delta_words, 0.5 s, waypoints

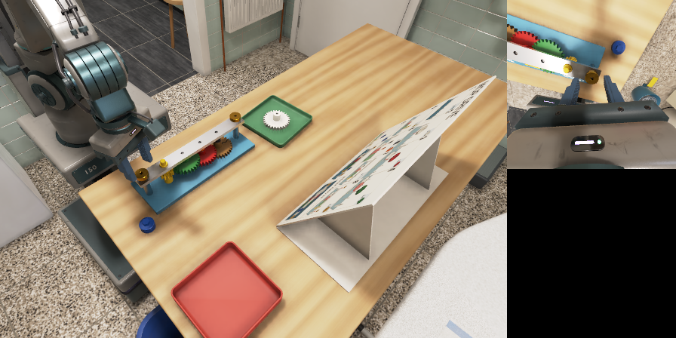R -227 506 412, 1 100 1, -41 1 -91, 44. Base. Camera 617, 1 78 63, 100 -1 0

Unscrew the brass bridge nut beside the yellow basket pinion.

R left 2 down 23 near 1 tipaway 0 close 4 B500500500
